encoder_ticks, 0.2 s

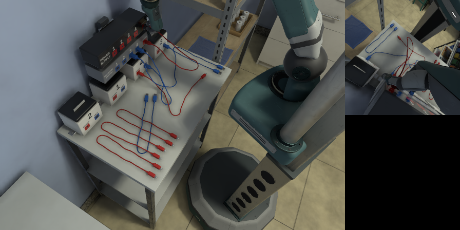R joints -25 30 92 53 -170, 587 220 240, 63 18 -75, -73 -19 -66, 0, tips 66 38 114, 19 45 121, 5 40 64. Torso joints 714. Base. Camera -109 656 841, 42 -38 -82, -61 -79 5
1766,2394,3095,2656,109,0,66,38,114,19,45,121,5,40,64,714,0,0,2048

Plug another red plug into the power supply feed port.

1768,2394,3095,2657,108,0,75,42,108,20,44,121,5,39,64,714,0,0,2048
